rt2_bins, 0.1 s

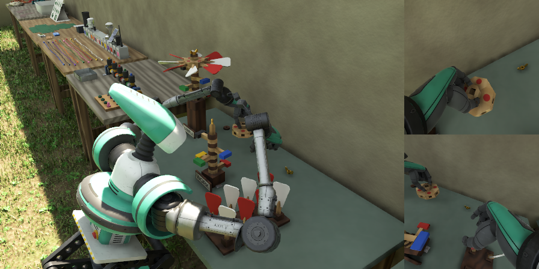R 541 -172 982, 0 42 -91, 100 -1 0, 32, tips 15 14 124, 14 79 125, 7 43 75, -10 40 66, -21 39 60. L 685 102 917, 5 -15 -99, -100 -5 -4, 19, tips 15 -24 124, 15 -71 125, 7 -45 63, -11 -43 56, -22 -42 51. Base. Camera -198 -976 1629, 46 75 -48, 84 -54 -3

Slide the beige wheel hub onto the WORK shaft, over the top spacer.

0 128 128 128 128 128 128 171 128 128 128 128 128 128 128 128 128 128 128 128 128 128 128 117 127 146 128 128 125 245 128 128 128 128 128 128 128 128 128 128 128 128 128 128 128 128 128 128
